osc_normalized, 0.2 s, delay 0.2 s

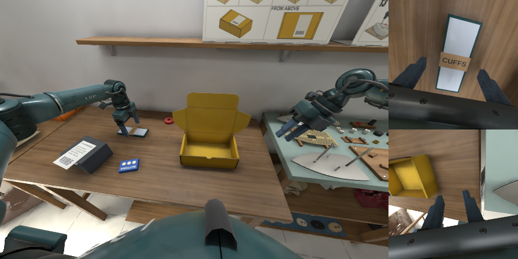R 478 -259 150, -3 42 -91, 7 -90 -42, 34. L 559 392 39, 0 0 -100, 100 -3 0, 93. Base. Head 8 42. Camera 112 12 472, 74 10 -67, 14 -99 0

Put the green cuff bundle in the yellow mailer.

[0.000, 0.000, 0.000, 0.000, 0.000, 0.000, 0.38, -0.001, -0.001, -0.021, 0.000, 0.000, 0.000, -0.68, 0.000, 0.000, 0.000, 0.000, 0.000]
